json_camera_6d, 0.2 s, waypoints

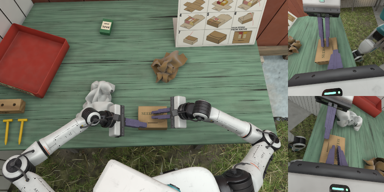R 50 86 1123, -64 13 75, 0 -99 17, 11. L -3 131 1110, 78 20 60, 2 94 -34, 0. Base. Camera 1144, 0 -35 -94
{"right": {"position": [0.050, 0.086, 1.123], "rotation": [-0.765, -0.110, -0.634, 0.001, -0.985, 0.171], "gripper": 0.011}, "left": {"position": [-0.003, 0.131, 1.110], "rotation": [0.630, -0.279, -0.725, 0.024, 0.940, -0.341], "gripper": 0.000}, "base": [0.000, 0.000, 0.000]}

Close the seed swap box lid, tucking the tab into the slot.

{"right": {"position": [0.050, 0.089, 1.124], "rotation": [-0.769, -0.113, -0.629, -0.003, -0.984, 0.180], "gripper": 0.012}, "left": {"position": [-0.003, 0.134, 1.114], "rotation": [0.639, -0.282, -0.716, 0.023, 0.937, -0.348], "gripper": 0.000}, "base": [0.000, 0.000, 0.000]}
